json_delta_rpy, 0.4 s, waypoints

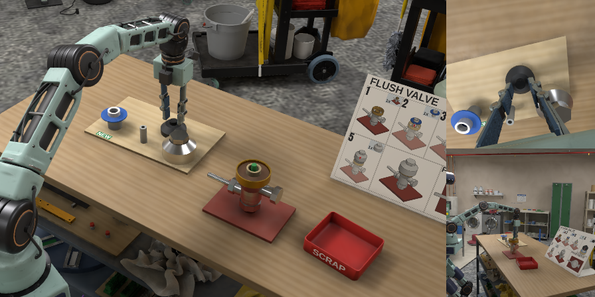R 635 254 73, -1 -1 -100, 38 -92 0, 36. Base. Camera -177 -844 1038, 53 57 -62, 76 -65 5

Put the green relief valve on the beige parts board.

{"arm": {"position": {"x": -4.4, "y": -40.4, "z": 55.5}, "rotation": {"roll": 0.0, "pitch": -0.2, "yaw": -4.0}, "grip": 0.20}, "base": {"forward": -0.1, "left": 0.0, "turn_left": 0.0}}
